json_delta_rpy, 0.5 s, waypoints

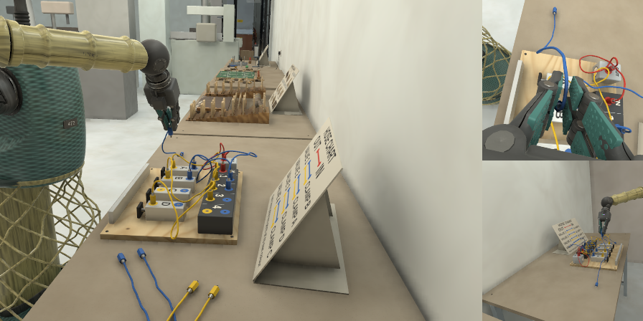R 606 -21 225, -12 55 -83, 98 20 0, 12. Base. Camera 1201 -1001 501, -33 88 -33, 93 36 3

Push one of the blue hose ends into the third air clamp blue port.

{"arm": {"position": {"x": 81.3, "y": -70.3, "z": -33.5}, "rotation": {"roll": -0.2, "pitch": -0.1, "yaw": -0.1}, "grip": 0.06}}
